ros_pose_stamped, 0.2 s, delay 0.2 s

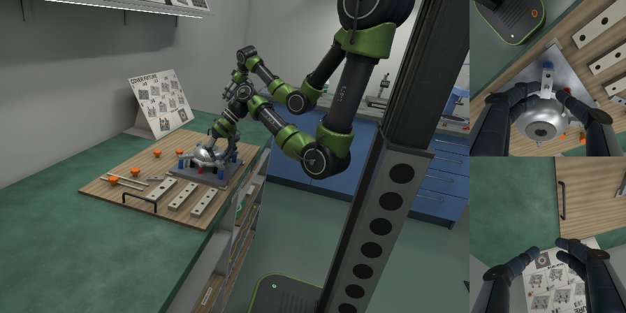R 593 -435 203, 38 14 -92, 7 98 18, 24, tips 0 -21 145, 12 20 147, -12 20 147. L 443 59 108, 8 -8 -99, 68 74 0, 24, tips 0 21 145, 12 -20 146, -12 -20 146. Base. Camera 142 983 560, 23 -88 -41, -94 -31 12
right_pose: {position: {x: 0.5933, y: -0.4352, z: 0.2026}, orientation: {x: 0.050, y: 0.977, z: 0.084, w: 0.188}}
right_gripper: {position: 0.0242}
right_thumb: {thumb_x: 0.0000, thumb_y: -0.0212, thumb_z: 0.1452}
right_index: {index_x: 0.0115, index_y: 0.0199, index_z: 0.1467}
right_middle: {middle_x: -0.0115, middle_y: 0.0203, middle_z: 0.1468}
left_pose: {position: {x: 0.4431, y: 0.0587, z: 0.1075}, orientation: {x: 0.363, y: 0.930, z: -0.022, w: 0.051}}
left_gripper: {position: 0.0237}
left_thumb: {thumb_x: 0.0000, thumb_y: 0.0208, thumb_z: 0.1448}
left_index: {index_x: 0.0115, index_y: -0.0200, index_z: 0.1464}
left_middle: {middle_x: -0.0115, middle_y: -0.0200, middle_z: 0.1463}
base: {forward: 0.0000, left: 0.0000, turn_left: 0.000}

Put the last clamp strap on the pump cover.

right_pose: {position: {x: 0.5930, y: -0.4350, z: 0.2027}, orientation: {x: 0.051, y: 0.977, z: 0.083, w: 0.188}}
right_gripper: {position: 0.0243}
right_thumb: {thumb_x: 0.0000, thumb_y: -0.0208, thumb_z: 0.1451}
right_index: {index_x: 0.0115, index_y: 0.0200, index_z: 0.1466}
right_middle: {middle_x: -0.0115, middle_y: 0.0200, middle_z: 0.1467}
left_pose: {position: {x: 0.4654, y: 0.0735, z: 0.1196}, orientation: {x: 0.137, y: 0.961, z: -0.150, w: 0.186}}
left_gripper: {position: 0.0319}
left_thumb: {thumb_x: 0.0000, thumb_y: 0.0254, thumb_z: 0.1448}
left_index: {index_x: 0.0115, index_y: -0.0239, index_z: 0.1464}
left_middle: {middle_x: -0.0115, middle_y: -0.0237, middle_z: 0.1463}
base: {forward: 0.0002, left: 0.0000, turn_left: 0.000}
